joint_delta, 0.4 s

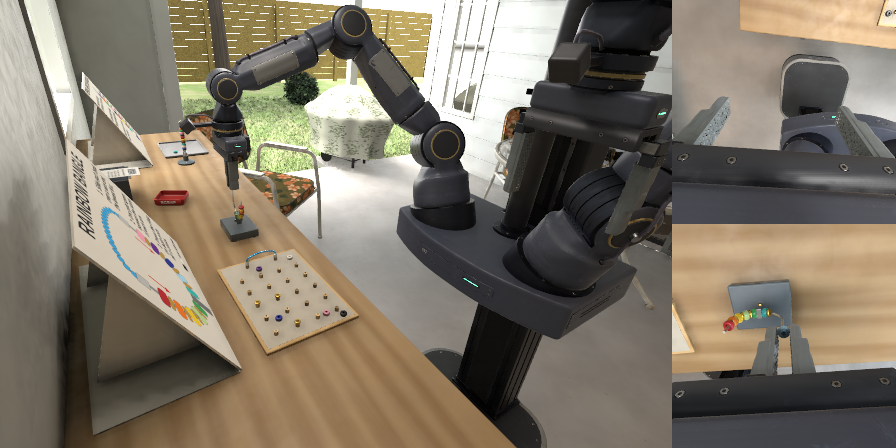R joints 26 33 13 75 -28 69 -6, 517 -410 118, 0 0 -100, 0 -100 0, 12. L joints -25 -4 -11 100 -20 90 15, 341 243 306, 0 0 -100, 0 -100 0, 110. Torso joints 527. Base. Camera 765 431 466, -49 -74 -47, -85 53 5

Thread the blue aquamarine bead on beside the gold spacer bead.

R500502499502499496502488 B500500500
